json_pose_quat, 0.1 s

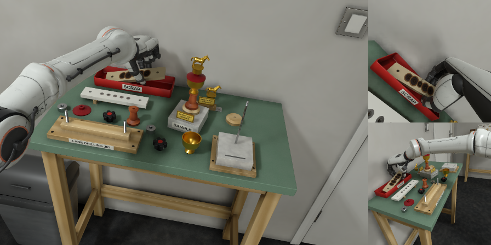R 998 -15 928, 38 -18 -91, 91 26 33, 46, tips 20 32 177, 34 99 178, 9 99 178, -15 61 80, -31 59 73. Camera 79 -402 1513, 76 18 -62, 31 -94 11
{"arm": {"position": [0.998, -0.015, 0.928], "rotation": [0.208, 0.607, 0.765, 0.050], "gripper": 0.046, "thumb": [0.020, 0.032, 0.177], "index": [0.034, 0.099, 0.178], "middle": [0.009, 0.099, 0.178], "ring": [-0.015, 0.061, 0.080], "little": [-0.031, 0.059, 0.073]}}

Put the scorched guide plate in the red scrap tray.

{"arm": {"position": [0.999, -0.014, 0.930], "rotation": [0.208, 0.607, 0.765, 0.051], "gripper": 0.048, "thumb": [0.020, 0.032, 0.176], "index": [0.034, 0.101, 0.178], "middle": [0.009, 0.100, 0.178], "ring": [-0.014, 0.061, 0.080]}}
